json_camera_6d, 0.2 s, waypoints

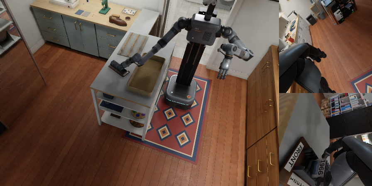R -185 -271 2106, -50 19 85, -73 43 -53, 29, tips 16 15 123, 26 77 125, 6 43 70, -13 41 63. L 697 -176 1697, -6 60 79, 29 -75 59, 96, tips 17 13 122, 29 -106 123, 6 -107 125, -18 -107 121. Base. Camera 1583, 6 -60 -79
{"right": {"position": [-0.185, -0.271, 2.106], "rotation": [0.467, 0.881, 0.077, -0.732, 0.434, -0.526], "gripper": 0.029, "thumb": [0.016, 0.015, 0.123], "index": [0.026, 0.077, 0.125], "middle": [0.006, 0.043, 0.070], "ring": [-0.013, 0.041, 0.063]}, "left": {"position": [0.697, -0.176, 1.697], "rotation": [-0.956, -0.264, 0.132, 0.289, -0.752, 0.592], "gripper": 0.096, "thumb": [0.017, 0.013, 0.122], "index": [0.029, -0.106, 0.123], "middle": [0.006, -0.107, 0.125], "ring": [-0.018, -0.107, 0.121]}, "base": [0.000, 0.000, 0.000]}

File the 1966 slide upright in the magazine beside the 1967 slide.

{"right": {"position": [-0.185, -0.271, 2.106], "rotation": [0.467, 0.881, 0.077, -0.732, 0.434, -0.525], "gripper": 0.030, "thumb": [0.016, 0.014, 0.123], "index": [0.026, 0.078, 0.125], "middle": [0.006, 0.043, 0.070], "ring": [-0.013, 0.041, 0.063]}, "left": {"position": [0.697, -0.176, 1.697], "rotation": [-0.956, -0.264, 0.132, 0.290, -0.753, 0.591], "gripper": 0.096, "thumb": [0.017, 0.013, 0.122], "index": [0.029, -0.106, 0.123], "middle": [0.006, -0.107, 0.125], "ring": [-0.018, -0.107, 0.121]}, "base": [0.000, 0.000, 0.000]}
